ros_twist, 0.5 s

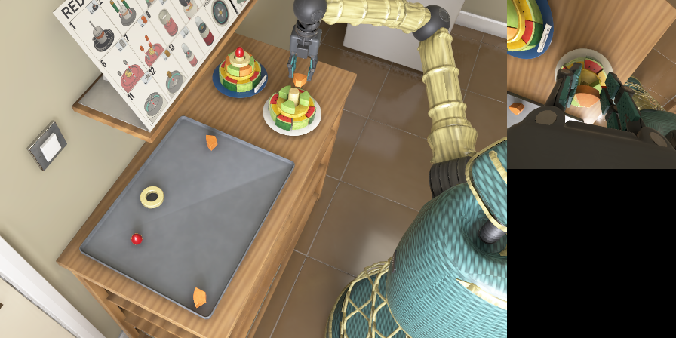R 558 -465 1008, 0 -1 -100, -100 3 0, 43. Camera 481 570 2036, 11 -53 -84, -97 -22 1

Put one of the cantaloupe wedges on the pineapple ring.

twist: {linear: {x: -0.006, y: -0.017, z: -0.040}, angular: {x: 0.01, y: -0.01, z: -0.33}}
gripper: {position: 0.041}
